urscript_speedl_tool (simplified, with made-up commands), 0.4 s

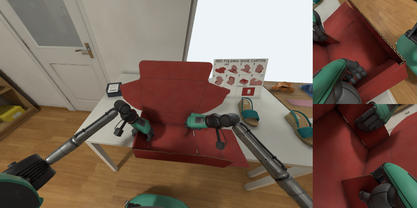R 188 512 345, 6 93 36, -96 -5 27, 0, tips 15 44 123, 19 58 126, 4 52 126, -13 47 121, -28 48 108. L -87 525 295, -21 98 3, -97 -21 9, 58, tips 14 -14 124, 21 -86 125, 4 -88 125, -13 -83 121, -28 -87 109. Base. Head 7 39. Camera 1357, -1 69 73, 100 1 0

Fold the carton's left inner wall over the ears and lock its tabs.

right: speedl(in_tool([0.000, 0.000, 0.000, 0.00, 0.00, 0.00]), a=5)
right: rq_move(255)
right: set_thumb([0.000, 0.000, 0.000])
right: set_index([0.000, 0.000, 0.000])
right: set_middle([0.000, 0.000, 0.000])
right: set_ring([0.000, 0.000, 0.000])
right: set_little([0.000, 0.000, 0.000])
left: speedl(in_tool([-0.001, 0.012, -0.002, -0.23, 0.01, 0.00]), a=5)
left: rq_move(110)
left: set_thumb([0.000, -0.005, 0.000])
left: set_index([0.000, 0.004, 0.000])
left: set_middle([0.000, 0.005, 0.000])
left: set_ring([0.001, 0.003, 0.000])
left: set_little([0.000, 0.000, 0.000])
set_base([0.000, 0.000, 0.000])
set_head([0.00, 0.00])
